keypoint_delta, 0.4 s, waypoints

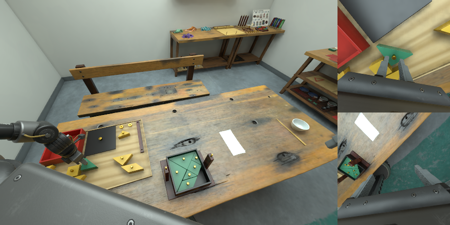R 549 340 162, 0 100 0, 96 0 -28, 110. L -487 705 265, 0 100 0, 87 0 -50, 28. Base. Head 16 48. Camera 1549, 0 74 67, 100 0 0

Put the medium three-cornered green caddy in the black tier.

R500500500 L500528500500500500500500500 B500500499
